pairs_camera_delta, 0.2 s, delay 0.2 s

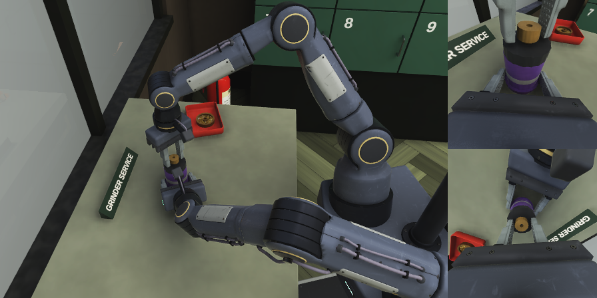R -136 23 1022, 1 70 71, -73 49 -48, 35. L -132 89 1081, -28 -32 91, 95 -23 21, 68. Base. Camera 845, -1 -70 -71

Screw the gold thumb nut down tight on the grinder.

R: position x=+0 y=+0 z=+1 rotation rx=-0.2 ry=-34.4 rz=-35.0 | L: position x=+0 y=+3 z=+2 rotation rx=-0.5 ry=+0.0 rz=-0.1 grip=-10 | base forward=+0 left=+0 turn_left=+0.0
